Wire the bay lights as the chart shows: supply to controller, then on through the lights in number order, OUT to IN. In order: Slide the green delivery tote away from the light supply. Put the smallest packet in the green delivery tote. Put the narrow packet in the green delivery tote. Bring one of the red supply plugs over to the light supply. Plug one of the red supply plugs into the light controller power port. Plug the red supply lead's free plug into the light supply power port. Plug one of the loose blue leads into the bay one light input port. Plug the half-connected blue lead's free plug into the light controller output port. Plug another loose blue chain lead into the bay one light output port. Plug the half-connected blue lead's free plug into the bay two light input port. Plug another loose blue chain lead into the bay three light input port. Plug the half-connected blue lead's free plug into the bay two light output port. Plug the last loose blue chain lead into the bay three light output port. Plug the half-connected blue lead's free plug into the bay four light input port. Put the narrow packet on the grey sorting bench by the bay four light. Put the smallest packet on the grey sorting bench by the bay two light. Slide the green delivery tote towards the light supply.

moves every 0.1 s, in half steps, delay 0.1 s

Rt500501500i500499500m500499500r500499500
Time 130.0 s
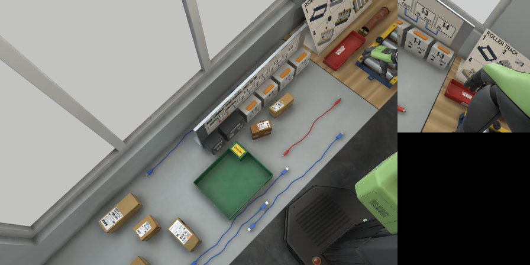C569 R630846439500600500440500580096t515488623i521606624m504606625r487607622e680740393

R511508497502498497500t500509501i500491501m500491500r500491500
R530520492505494491500t500512501i500487501m500488500r500488500
R553536485510490487500t500515501i500487501m500488500r500488500
R573546479514488480500t500513500i500488500m500488500r500488500
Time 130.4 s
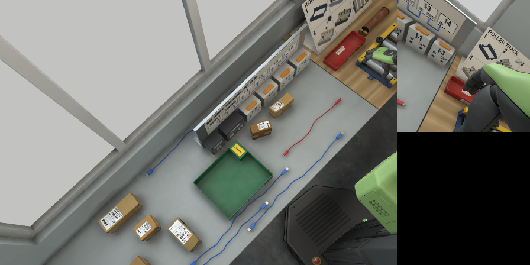C569 R636850437505600504437500578078t515501624i521592626m504594625r488595622e684743391

R585552474514486476500t500512500i500489500m500488500r500488500
R589552472515486471500t500513500i500490500m500488500r500488500
R586550470514488469500t500512500i500489500m500488500r500488500
R582546468512490468500t500510500i500488500m500488500r500488500
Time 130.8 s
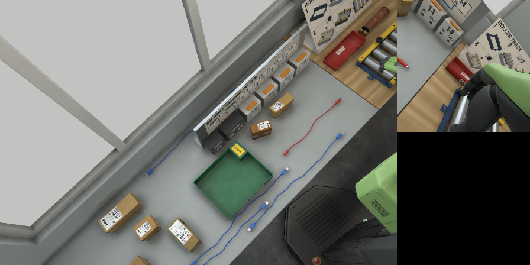C569 R654861432523596515431505572047t515517625i521578626m504579625r488579622e695754380

R581542467509490466500t500499500i500499500m500499500r500494500
R579538466507492465500t501510498i500494499m500497499r500495500
R573532467507494465500t500502500i500497500m500496500
R562524470505496468500t500503500i500496500m500495500
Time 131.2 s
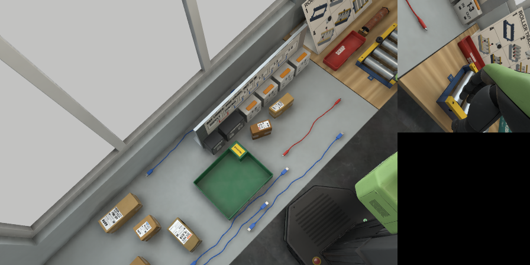C569 R671869425544587522430518569032t516525624i521570625m504572625r488571622e701763370

R547516477504496474500t500503500i500497500m500499500
R534510483501498482500t501518495i500489497m500496498
R518506490500500488500t500499500i500499500m500499500
R508502495t499495502i500504501
